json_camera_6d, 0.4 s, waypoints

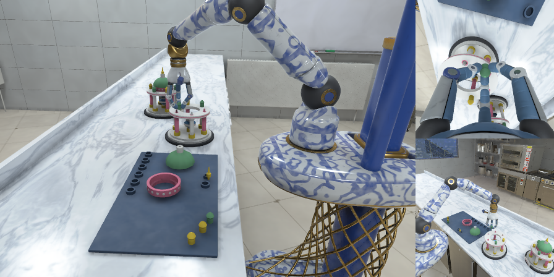R -111 -132 1105, -2 91 41, -94 -15 31, 13, tips 0 -14 146, 14 8 146, -12 7 147. Base. Camera 509, 2 -91 -41
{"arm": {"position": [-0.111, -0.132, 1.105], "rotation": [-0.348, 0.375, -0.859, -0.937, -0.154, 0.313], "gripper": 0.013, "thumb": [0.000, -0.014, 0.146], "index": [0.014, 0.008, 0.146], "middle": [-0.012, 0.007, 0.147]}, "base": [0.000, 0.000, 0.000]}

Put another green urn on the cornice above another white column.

{"arm": {"position": [-0.134, -0.178, 1.180], "rotation": [-0.349, 0.376, -0.858, -0.937, -0.161, 0.310], "gripper": 0.000, "thumb": [0.000, -0.011, 0.145], "index": [0.009, 0.006, 0.144], "middle": [-0.006, 0.004, 0.144]}, "base": [0.000, 0.000, 0.000]}
